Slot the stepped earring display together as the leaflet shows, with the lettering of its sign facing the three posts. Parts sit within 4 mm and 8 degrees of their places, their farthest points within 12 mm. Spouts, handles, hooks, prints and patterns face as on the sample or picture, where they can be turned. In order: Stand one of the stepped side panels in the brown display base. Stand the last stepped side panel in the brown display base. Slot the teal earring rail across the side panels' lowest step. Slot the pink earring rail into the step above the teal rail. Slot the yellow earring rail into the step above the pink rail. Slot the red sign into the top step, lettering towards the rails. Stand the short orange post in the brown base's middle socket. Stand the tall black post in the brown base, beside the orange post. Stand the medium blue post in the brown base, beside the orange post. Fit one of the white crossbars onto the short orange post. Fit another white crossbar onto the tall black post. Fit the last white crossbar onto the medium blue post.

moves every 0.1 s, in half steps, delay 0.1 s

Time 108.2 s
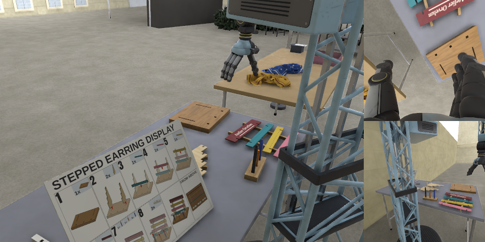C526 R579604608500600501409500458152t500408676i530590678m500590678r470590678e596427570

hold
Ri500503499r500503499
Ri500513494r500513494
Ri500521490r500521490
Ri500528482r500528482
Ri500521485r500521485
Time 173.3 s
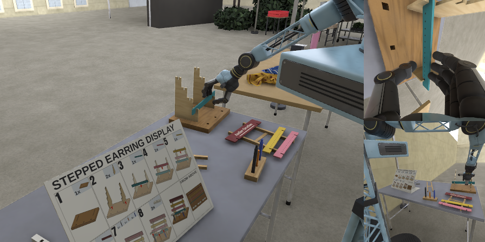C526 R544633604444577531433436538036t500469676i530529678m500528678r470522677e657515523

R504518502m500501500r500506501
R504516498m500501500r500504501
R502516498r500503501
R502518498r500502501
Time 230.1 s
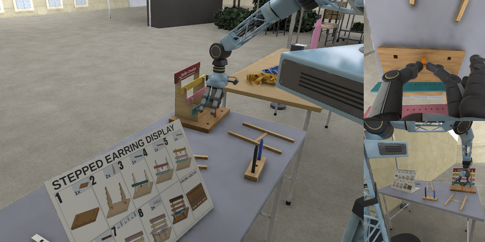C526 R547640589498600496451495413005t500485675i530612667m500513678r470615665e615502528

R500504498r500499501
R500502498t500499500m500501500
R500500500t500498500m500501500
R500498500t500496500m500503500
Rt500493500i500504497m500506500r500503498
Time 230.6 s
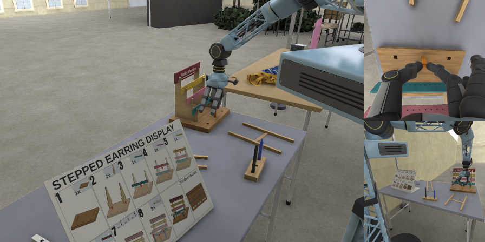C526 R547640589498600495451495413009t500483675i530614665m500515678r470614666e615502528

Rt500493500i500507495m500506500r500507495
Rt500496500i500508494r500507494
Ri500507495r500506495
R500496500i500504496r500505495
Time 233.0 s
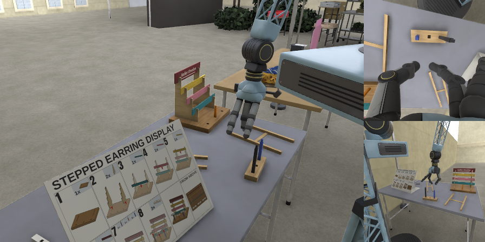C526 R566619489497600495454494411022t500477675i530625657m500521678r470625657e610444512

R517494406498498500500
R511500428
R508506456
R504504480
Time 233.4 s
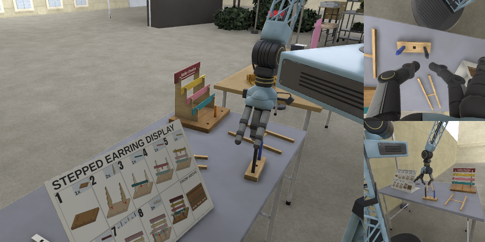C526 R570619472497600494455493411022t500477675i530625657m500521678r470625657e616451516

hold
R500500500500500502500
hold
R502500502500500500500
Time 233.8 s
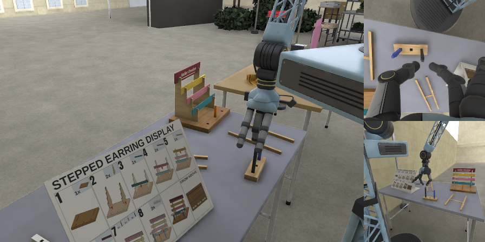C526 R570619470496600494455493411022t500477675i530625657m500521678r470625657e617452517

R500500500
hold
hold
R504520502
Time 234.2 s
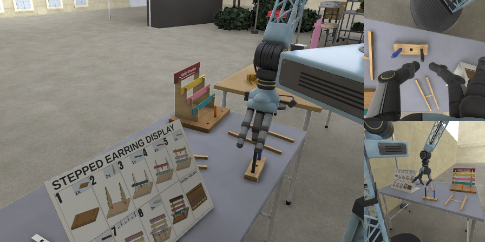C526 R570619470497600494455493411022t500477675i530625657m500521678r470625657e616452517

R504540502502500498500m500499500
R502544502t500504500m500496500
R500534500
R502518500m500496500
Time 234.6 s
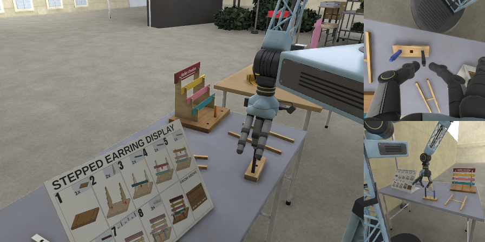C526 R571627471498600495455494411019t500478675i530625657m500520678r470625657e617462521

Rt500504500m500496500
R500500500m500496500
Rt500504500m500496500
Rm500496500
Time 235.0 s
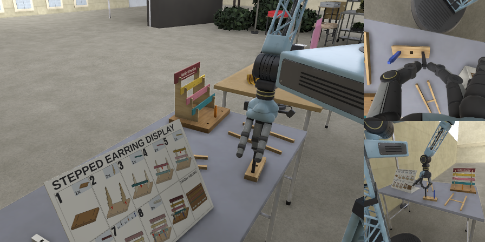C526 R571628471497600495455494411010t500482675i530625657m500515678r470625657e617463521

Rt500504500m500496500
Rm500495500
Rt500503499i500499501m500494497r500499501
Rt500511495i500494505m500481491r500494505
Rt500519490i500493506m500470483r500493506
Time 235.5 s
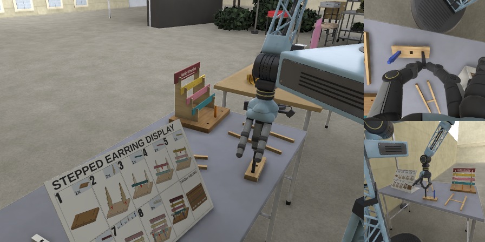C526 R571628471497600495455494411005t500484676i530625657m500512678r470624657e617463521

Rt500521489i500493506m500469482r500493506
Rt500521490i500492506m500469483r500492506
Ri500492506r500492506
Ri500492506r500492506
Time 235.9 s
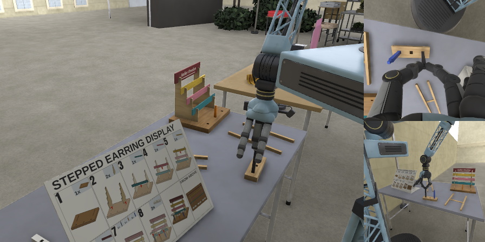C526 R571628471497600495455494411001t500486675i530616664m500510677r470615665e617463521

Ri500492505r500492505
Ri500492505r500492505
Ri500492505
R500496500i500492504r500493504
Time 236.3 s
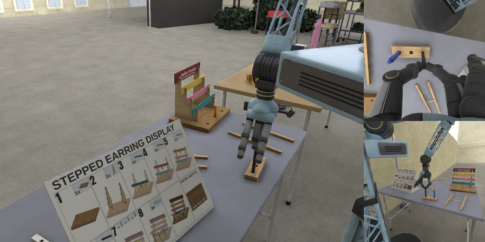C526 R571628471497600495455494411001t500486675i530606671m500511677r470606671e617463521

R500482500
R500466502
R494456514i500495502r500497501
R486456532
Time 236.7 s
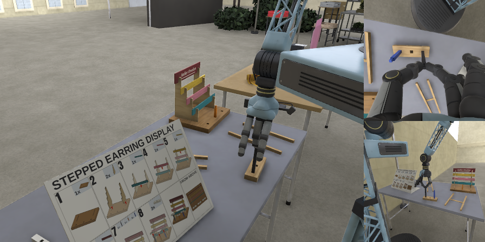C526 R571623471497600495455494411001t500486675i530599674m500511677r470600674e616455518

R472472564r500497501
R463490592500502500500r500496501e444446466
R459498602e444464472
R461500598e478488490
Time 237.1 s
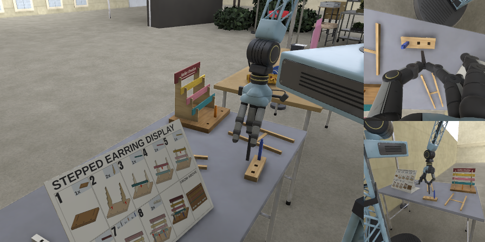C526 R565618487497600495454494411001t500486675i530595676m500511677r470596676e606442511

R461498598e516512508
R461500604500502498500e538530522
R457500612e544542528
R455500612500502500500e538548528
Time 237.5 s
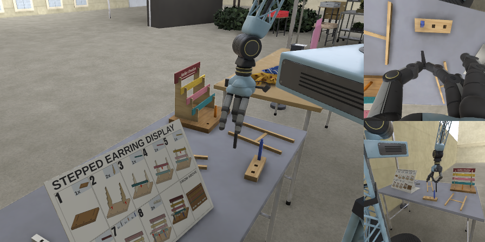C526 R556618509498600495453494412001t500486675i530595676m500511677r470594676e612448515

R455500612502502502500e528550526
R455500612e518552524
R455502614e508554522
R453502614502502500500e498556520
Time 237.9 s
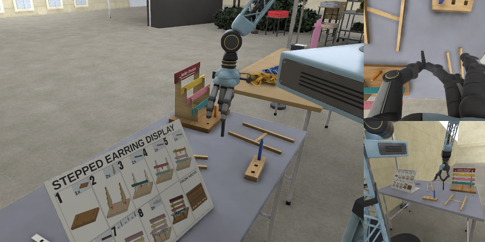C526 R546618533498600495453494412001t500486675i530595676m500511677r470594676e617460520

R453500612
R455500610502502500500
R461500598
R469502578
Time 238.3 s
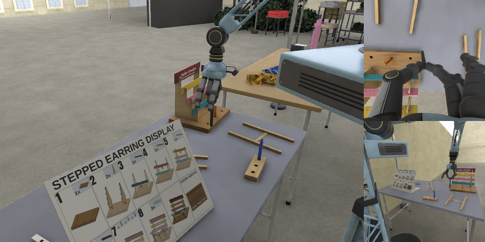C526 R536618558498600494451494413001t500486675i530595676m500511677r470594676e614473524

R478506552
R490510526
R498510508
hold
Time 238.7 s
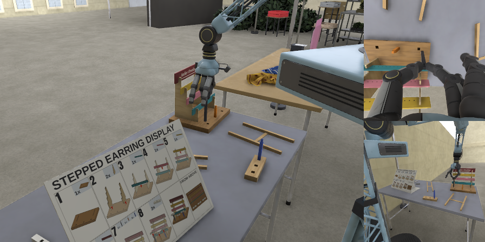C526 R532619567498600495451495413001t500486675i530595676m500511677r470594676e611478525

hold
hold
hold
hold
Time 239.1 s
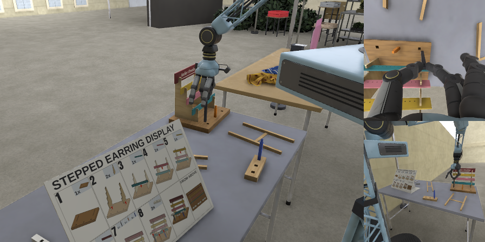C526 R532619567498600496451495413001t500486675i530595676m500511677r470594676e611478525

R502500500500502502500
R506502502e510508504
R508502504e512510504
R510504506e508510504
R510504504498502500500e506506502
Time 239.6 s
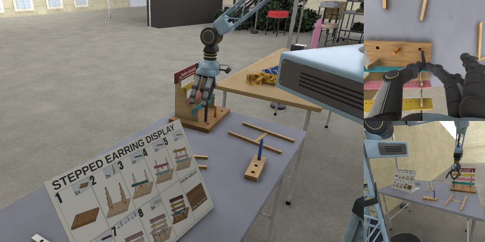C526 R533620568497600496450495413001t500486675i530595676m500511677r470594676e613479526

R510504504
R510504504
R508506504
R504508502
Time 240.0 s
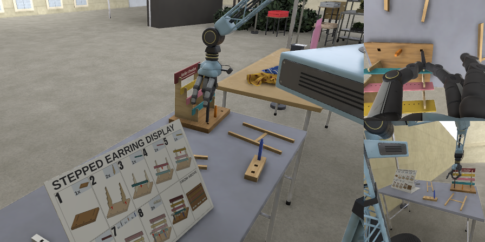C526 R535621569497600495450494414001t500486675i530595676m500511677r470594676e614480526

R502510502
R500510502
R500512500
R500512500
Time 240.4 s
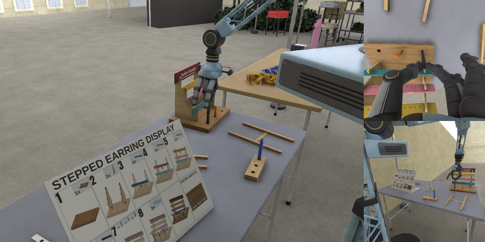C526 R536623570497600495450494414001t500486675i530595676m500511677r470594676e614482526

R500510500
R502514500
R500516500
R500518498
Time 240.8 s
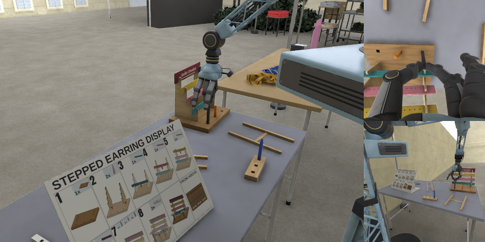C526 R536625570497600495450494414001t500486675i530595676m500511677r470594676e614483526

R500518498
R500520498
R500520498
R500522496
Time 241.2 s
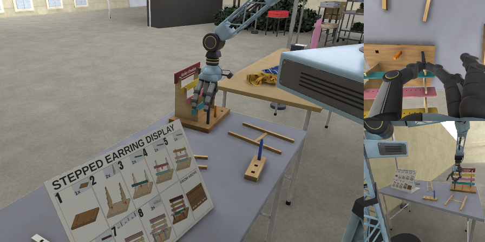C526 R536627570497600495450494414001t500486675i530595676m500511677r470594676e613484527

R500520496
R500520498
R500524496
R500528496
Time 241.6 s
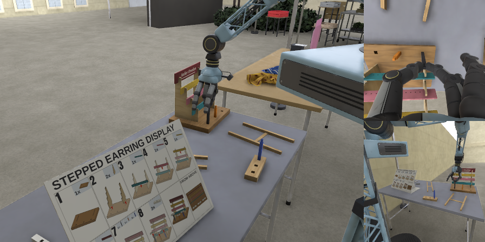C526 R536628570497600495450494414001t500486674i530595676m500511677r470594676e613485527

R500500500
R500500500
hold
hold
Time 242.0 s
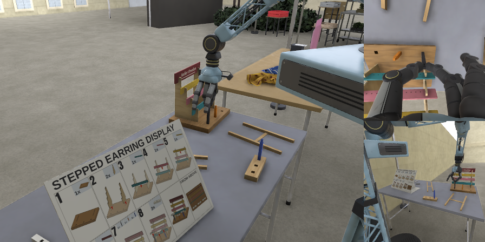C526 R536628570497600495450494414001t500486675i530595676m500511677r470594676e613485527

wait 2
R500504498t500510496m500483493
Rt500499500m500499500
Rm500501500
R500502500
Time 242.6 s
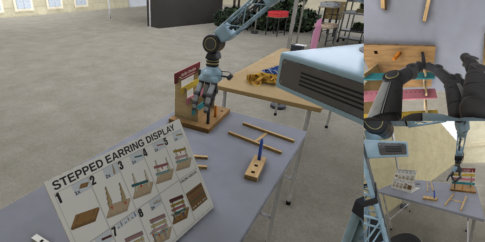C526 R536628570497600495450494414004t500485675i530595676m500512677r470594676e613484527

R500500500t500499500m500501500
Ri500502499m500501500r500502499
Rt500494500i500504498m500505500r500504498
Rt500491500i500515492m500509500r500516491
Rt500490501i500520488r500520489
Rt500495501i500519488m500505501r500517490
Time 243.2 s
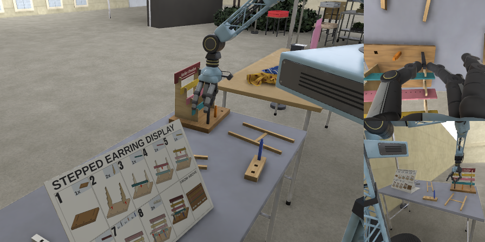C526 R536628570497600495450494414016t500479675i530603672m500519677r470603672e613484527

R500494500t500499501i500514490m500501501r500515490
R500476500i500510492r500510492
R502456494i500507494r500508493
R516452470
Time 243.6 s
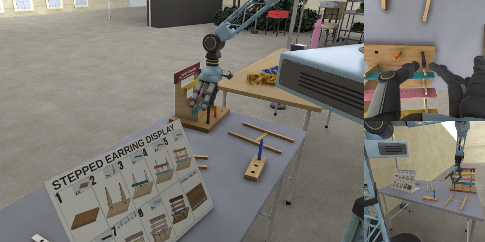C526 R536625569497600495450494414022t500476676i530621660m500521678r470621660e614480526

R534462444r500503498
R551482418500498500500e540440486
R559496402e538444484
R561506396498498498500i500501500e528446482
